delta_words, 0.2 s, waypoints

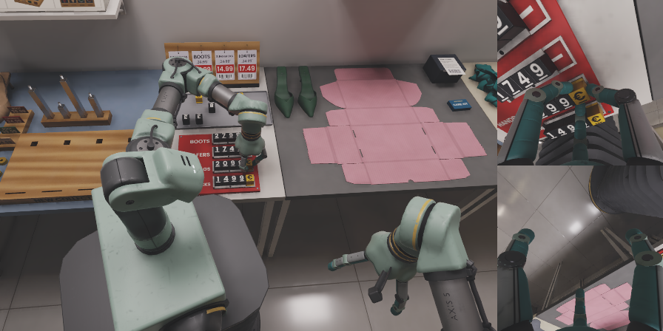R 287 660 185, 0 100 0, -39 0 92, 142, tips 0 -82 147, 71 41 147, -71 41 147. L 33 875 607, -1 100 -2, 100 2 9, 25, tips 0 19 146, 20 -10 146, -18 -10 146. Base. Camera 915, 3 83 56, 100 -4 0

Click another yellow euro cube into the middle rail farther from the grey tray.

R right 0 tipaway 0 L down 2 tipaway 0 close 15t500488494i482509491m517509491 B500500500
